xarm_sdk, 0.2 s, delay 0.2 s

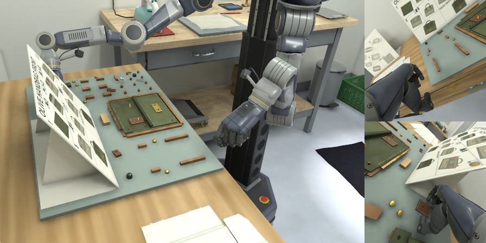R 647 -306 16, 1 2 -100, 41 91 3, 27, tips 16 18 106, 16 76 108, 6 44 74, -10 40 66, -21 39 59. L 420 274 77, 0 0 -100, -97 26 0, 23, tips 17 -21 106, 17 -73 108, 6 -44 74, -10 -40 66, -21 -39 60. Base. Camera 1055 698 640, -60 -59 -55, -72 69 4
right.set_servo_cartesian([647.4, -306.4, 16.0, 178.6, 0.1, 155.7])
right.set_gripper_position(237)
right.move_thumb(15.9, 18.0, 106.2)
right.move_index(16.3, 75.8, 107.6)
right.move_middle(6.2, 43.8, 74.0)
right.move_ring(-10.1, 40.0, 65.7)
right.move_little(-21.3, 39.0, 59.3)
left.set_servo_cartesian([420.4, 274.2, 76.9, -180.0, 0.2, -105.1])
left.set_gripper_position(200)
left.move_thumb(16.6, -20.9, 106.1)
left.move_index(16.7, -73.3, 108.0)
left.move_middle(6.4, -43.8, 74.1)
left.move_ring(-9.8, -40.4, 66.1)
left.move_little(-21.0, -38.9, 59.7)
base.move(0.0, 0.0, 0.0)

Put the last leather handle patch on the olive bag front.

right.set_servo_cartesian([646.5, -305.3, 7.5, 178.4, 0.2, 155.7])
right.set_gripper_position(236)
right.move_thumb(16.7, 18.0, 106.7)
right.move_index(16.2, 75.4, 107.3)
right.move_middle(6.3, 43.8, 74.2)
right.move_ring(-10.1, 40.0, 65.8)
right.move_little(-21.1, 39.0, 59.4)
left.set_servo_cartesian([420.5, 274.3, 76.8, -179.9, 0.2, -105.1])
left.move_thumb(16.5, -21.0, 106.1)
left.move_index(17.1, -72.7, 108.0)
left.move_middle(6.5, -43.8, 74.2)
left.move_ring(-9.9, -40.5, 66.2)
left.move_little(-20.7, -38.8, 59.6)
base.move(0.0, 0.1, 0.0)
